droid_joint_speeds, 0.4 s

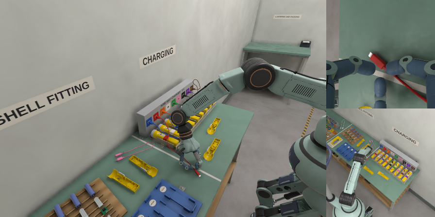R joints -18 57 68 26 70 41, 462 282 18, -44 32 -84, 68 -49 -55, 18, tips 0 -17 132, 15 8 132, -15 8 133. Torso joints 268. Base. Camera 338 801 679, 40 -74 -53, -89 -45 -4

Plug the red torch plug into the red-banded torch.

[-0.01, 0.07, -0.02, 0.01, -0.05, -0.01, 0.87, 0.000, 0.000, 0.000, 0.000, 0.000, 0.000, 0.003, 0.000, -0.001, 0.000, 0.000, 0.000, 0.000]
